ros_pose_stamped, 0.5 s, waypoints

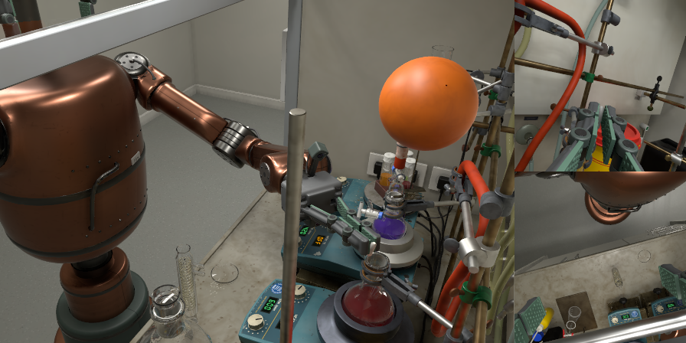R 301 -186 1570, 0 0 -100, 0 100 0, 138. L 842 -173 1324, 78 -62 11, -62 -78 0, 7. Camera 926 -699 1755, -38 76 -52, 89 45 0
right_pose: {position: {x: 0.3008, y: -0.1863, z: 1.5697}, orientation: {x: 0.000, y: -1.000, z: 0.000, w: 0.000}}
right_gripper: {position: 0.1380}
left_pose: {position: {x: 0.8418, y: -0.1726, z: 1.3236}, orientation: {x: 0.631, y: -0.219, z: 0.702, w: 0.246}}
left_gripper: {position: 0.0066}

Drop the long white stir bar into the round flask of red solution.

right_pose: {position: {x: 0.3002, y: -0.1862, z: 1.5700}, orientation: {x: 0.000, y: -1.000, z: 0.000, w: 0.000}}
left_pose: {position: {x: 0.8516, y: -0.1610, z: 1.3076}, orientation: {x: 0.631, y: -0.222, z: 0.701, w: 0.247}}
left_gripper: {position: 0.0003}
